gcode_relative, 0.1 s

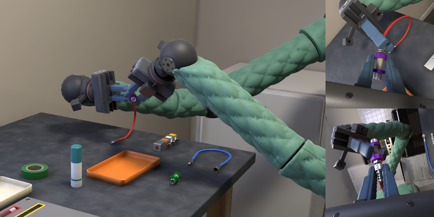R 894 46 1010, -63 77 11, -13 3 -99, 12. L 897 87 1014, 35 -71 -61, -82 9 -57, 20. Camera 1172 1429 1352, -25 -93 -26, -97 25 4

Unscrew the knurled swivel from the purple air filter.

T1 G91 G1 X-0.5 Y0.0 Z0.0 A-1.0 B-10.1 C0.0 S0.0
T2 G91 G1 X0.0 Y0.1 Z0.0 A0.0 B0.0 C0.0 S0.0
